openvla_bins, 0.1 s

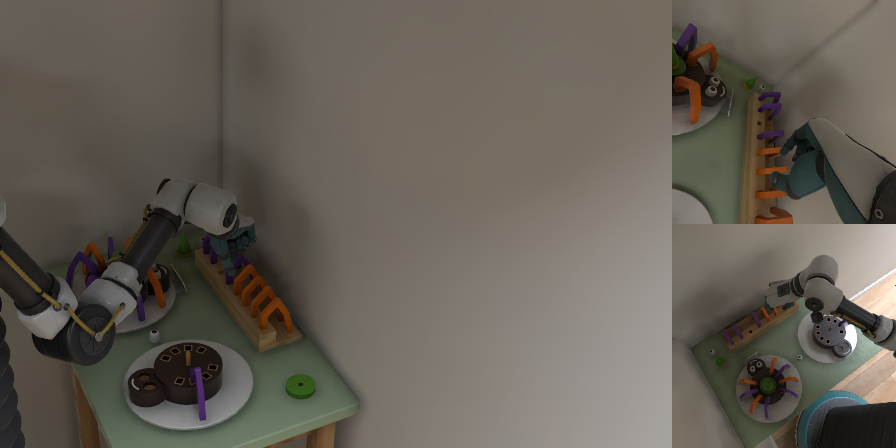R -202 76 1723, 13 82 56, 0 -57 82, 15, tips 15 26 124, 15 68 125, 6 44 74, -10 40 66, -22 39 59. Base. Camera 1156, 7 -84 -54

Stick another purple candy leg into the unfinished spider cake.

129 122 143 130 111 119 41 128 128 128 128 128 128 128 128 128 128 128 128 128 128 128 128 128 128
